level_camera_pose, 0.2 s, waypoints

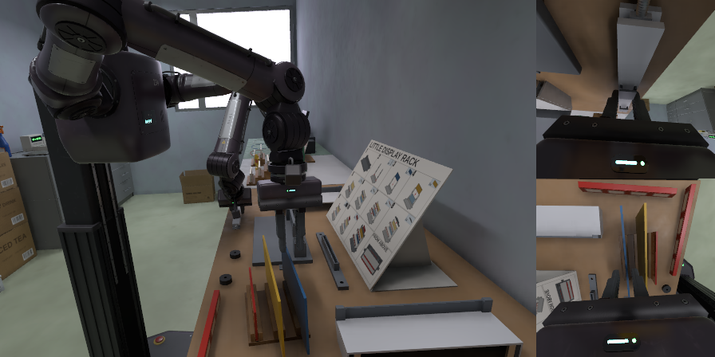R 31 265 500, 1 100 -10, -99 0 -12, 22. L -129 393 1013, -3 74 67, -100 0 -5, 24. Base. Camera 416, -1 26 96, 100 5 0
R508566375501600490401500488022 L468598503497574567400500495024 B500500500

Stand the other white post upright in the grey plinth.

L468592503495576565400500493000
